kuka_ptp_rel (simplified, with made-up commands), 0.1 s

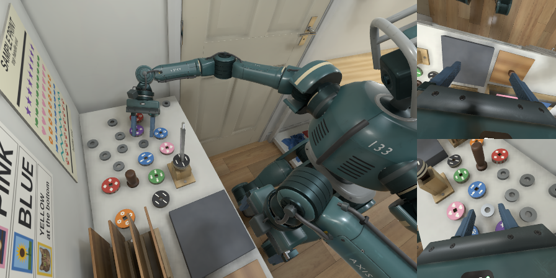R joints 74 56 -74 51 -54 74 -79, 591 -385 45, 29 65 -70, 91 -41 -1, 52. L joints 105 29 -88 99 104 -97 71, 435 84 168, 0 0 -100, 0 100 0, 110. Torso joints 267. Base. Camera 646 120 637, -36 -52 -77, -90 43 13

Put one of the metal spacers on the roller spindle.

R: PTP_REL {A1 -0.27, A2 -0.49, A3 -0.99, A4 -0.10, A5 0.68, A6 -1.10, A7 -0.42}
